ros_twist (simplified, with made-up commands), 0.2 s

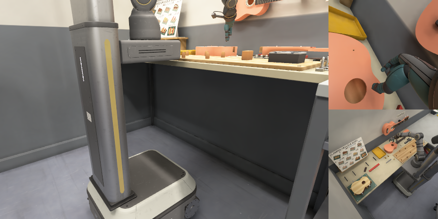R 603 -32 897, 7 4 -100, 91 41 8, 24, tips 13 14 104, 13 64 106, 5 37 63. Base. Camera -421 -731 877, 59 74 -32, 78 -62 -1

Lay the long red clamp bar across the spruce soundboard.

twist: {linear: {x: 0.116, y: -0.187, z: -0.032}, angular: {x: 0.01, y: -0.04, z: -0.50}}
gripper: {position: 0.024}
thumb: {thumb_x: 0.000, thumb_y: 0.000, thumb_z: 0.000}
index: {index_x: 0.000, index_y: 0.000, index_z: 0.000}
middle: {middle_x: 0.000, middle_y: 0.000, middle_z: 0.000}
cmd_vel: {linear: {x: 0.000, y: 0.000}, angular: {z: 0.00}}
